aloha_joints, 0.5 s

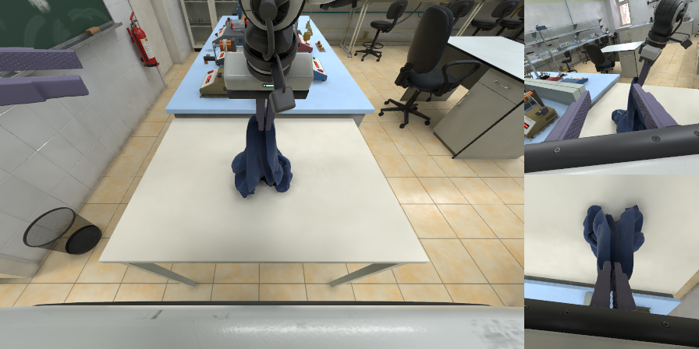R joints 133 11 -116 99 -74 65 -100, 492 -6 1106, 41 2 -91, -2 100 2, 5. L joints 142 106 -117 119 -39 53 -50, 422 281 1247, 56 -81 -17, -83 -56 -9, 76. Torso joints 394. Base. Head 0 52. Camera 145 0 1356, 62 0 -79, 0 -100 0
[2.484, 1.857, -2.049, 2.077, -0.683, 0.926, -0.870, 0.59, 2.317, 0.191, -2.018, 1.734, -1.291, 1.136, -1.740, 0.04, 0.394, 0.000, 0.000, 0.000, 0.000, 0.908]

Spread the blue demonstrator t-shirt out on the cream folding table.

[2.484, 1.857, -2.047, 2.077, -0.684, 0.927, -0.868, 0.59, 2.487, 0.252, -1.957, 1.756, -1.327, 1.182, -1.760, 0.02, 0.394, 0.000, 0.000, 0.000, -0.001, 0.907]
